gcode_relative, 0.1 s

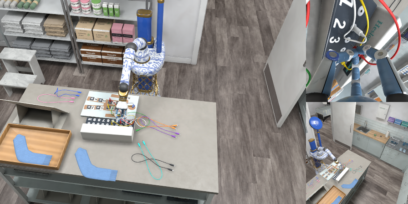R 822 -52 101, 71 -1 -70, 70 -2 71, 1, tips 0 -5 143, 9 1 144, -10 1 144. Base. Camera 2036 307 1796, -64 -6 -76, -11 99 1

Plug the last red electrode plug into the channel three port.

G91 G1 X-0.5 Y0.5 Z-2.6 A-0.2 B0.3 C0.2 S19.1
